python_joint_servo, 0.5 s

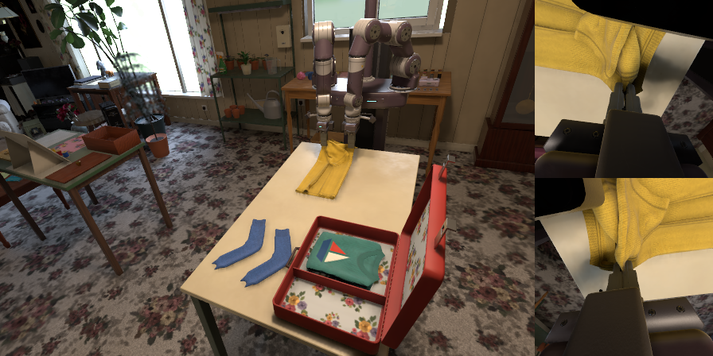R joints -17 26 39 119 -1 -4 -73, 292 -120 88, -1 0 -100, 100 0 -1, 5. L joints -38 27 39 109 2 5 -53, 284 12 89, -1 1 -100, -100 0 1, 7. Torso joints 744. Base. Camera 1585 287 770, -73 -43 -54, -44 89 -11
right.servo_j([-0.289, 0.455, 0.682, 2.082, -0.014, -0.071, -1.272])
right.gripper.move(0.005)
left.servo_j([-0.666, 0.475, 0.684, 1.908, 0.027, 0.086, -0.933])
left.gripper.move(0.007)
torso.move(0.744)
base.move(0.000, 0.000, 0.000)

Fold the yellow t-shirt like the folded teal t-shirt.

right.servo_j([-0.249, 0.396, 0.573, 2.060, 0.000, 0.120, -1.326])
right.gripper.move(0.003)
left.servo_j([-0.599, 0.429, 0.596, 1.880, 0.001, 0.247, -0.975])
left.gripper.move(0.004)
